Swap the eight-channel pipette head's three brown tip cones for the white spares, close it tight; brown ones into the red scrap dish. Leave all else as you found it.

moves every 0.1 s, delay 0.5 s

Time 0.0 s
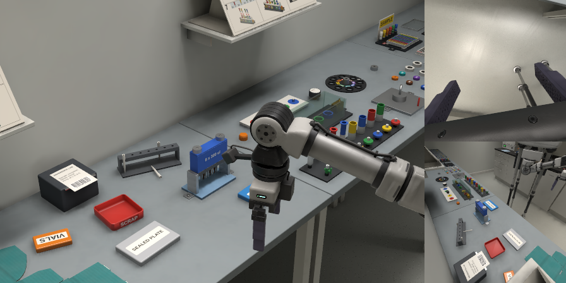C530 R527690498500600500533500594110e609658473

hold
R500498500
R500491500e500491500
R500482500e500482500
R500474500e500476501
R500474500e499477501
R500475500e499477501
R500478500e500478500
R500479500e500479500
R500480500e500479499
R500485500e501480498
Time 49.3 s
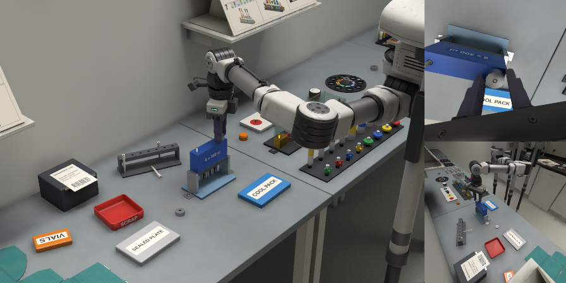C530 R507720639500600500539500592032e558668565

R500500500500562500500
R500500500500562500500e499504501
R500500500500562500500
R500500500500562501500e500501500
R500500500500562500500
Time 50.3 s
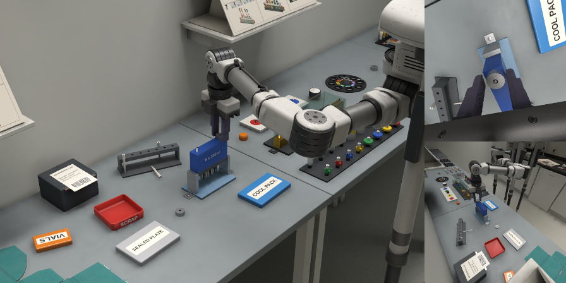C530 R507720640500600500553500415032e557674565

R500500500500514500500e500500500
R500500501500469500500
R500500500500443500500e501494499
R500500500500438500493
R500500500500438500504e501495499
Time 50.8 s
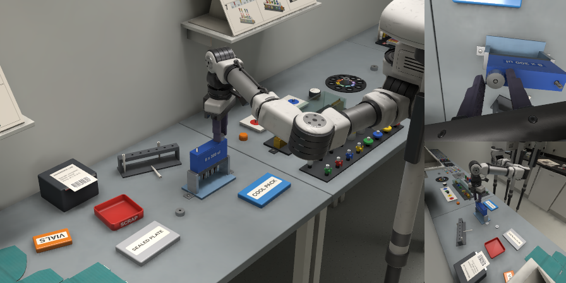C530 R507720640500600500450500413030e556675566

R500500500500438500500
R500500500500438500500e501496499
R500500500500437500500
R500500500500437500500e502494498
R500500500500438500500
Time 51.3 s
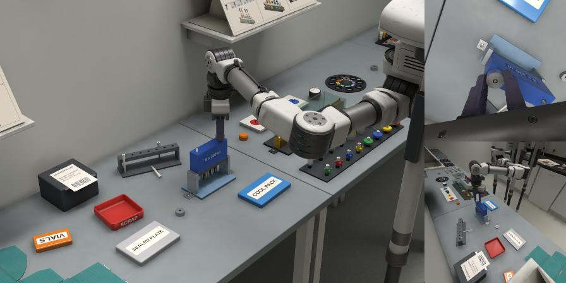C530 R507720640500600500511500401024e556675565

R500500500500438500500e502493498
R500500500500438500500
R500500500500437500500e500493501
R500500500500437500500
R500500500500438500500e501492500
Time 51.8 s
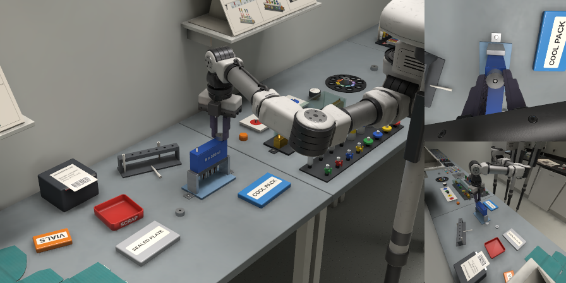C530 R507720640500600500593500464024e557673565

R500500500500438500500
R500500500500438500500e502491499
R500500500500437500500
R500500500500437500500e502492499
R500500500500438500500
